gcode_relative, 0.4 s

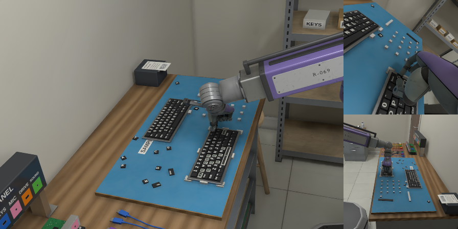R 521 -181 42, 6 -4 -100, -41 -91 1, 0, tips 18 35 105, 20 59 105, 7 32 69, -8 29 64, -17 31 57. Base. Camera 597 1015 872, 5 -84 -54, -100 -1 -8

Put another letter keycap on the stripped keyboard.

G91 G1 X9.1 Y94.0 Z-3.0 A-0.4 B-0.8 C0.8 S0.0
